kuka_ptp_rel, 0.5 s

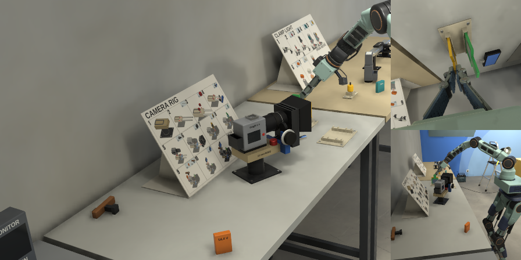R joints 40 60 -10 63 59 41 -83, 662 -461 116, 64 -2 -76, 2 100 0, 5. Torso joints 417. Base. Camera -191 1514 870, 53 -76 -38, -84 -54 -10

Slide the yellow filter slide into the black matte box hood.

PTP_REL {A1 -2.99, A2 -10.78, A3 -3.95, A4 4.97, A5 -4.54, A6 2.90, A7 9.19}
GRIP(0.0)
